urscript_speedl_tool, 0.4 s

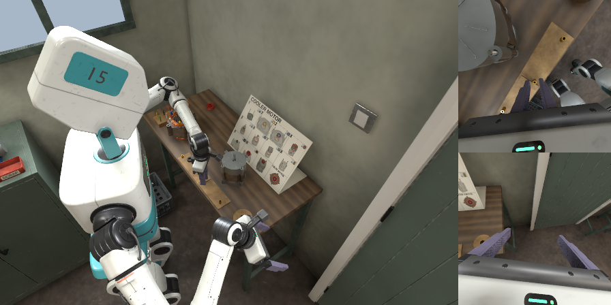R 145 870 390, 58 79 19, 32 0 -95, 128. L -117 1067 808, 0 100 0, -23 0 -97, 24. Camera 1891, 0 73 68, 100 0 0

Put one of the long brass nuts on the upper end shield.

speedl(in_tool([0.000, 0.000, 0.000, 0.00, 0.00, 0.00]), a=5) # right
rq_move(0) # right
speedl(in_tool([0.000, 0.000, 0.029, 0.00, 0.00, 0.03]), a=5) # left
rq_move(255) # left
